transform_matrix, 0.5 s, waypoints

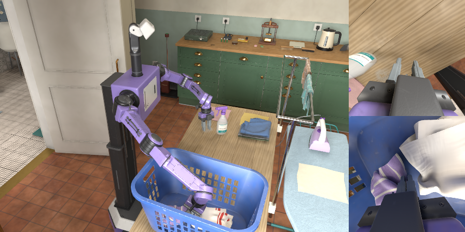R 509 -486 834, -38 4 -93, 92 -10 -38, 6. L 448 179 918, 9 -10 -99, -72 -69 0, 31. Base. Camera 761 -1435 2032, -27 80 -53, 95 31 -1
right matrix: 0.110 0.920 -0.375 0.509 0.994 -0.101 0.042 -0.486 0.001 -0.377 -0.926 0.834; gripper: 0.006
left matrix: 0.683 -0.724 0.094 0.448 -0.717 -0.689 -0.100 0.179 0.137 0.001 -0.991 0.918; gripper: 0.031
base: 0.000 0.000 0.000

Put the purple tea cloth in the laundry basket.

right matrix: 0.110 0.921 -0.374 0.509 0.994 -0.102 0.041 -0.486 0.000 -0.377 -0.926 0.835; gripper: 0.018
left matrix: 0.683 -0.724 0.094 0.448 -0.717 -0.689 -0.101 0.179 0.138 0.001 -0.990 0.918
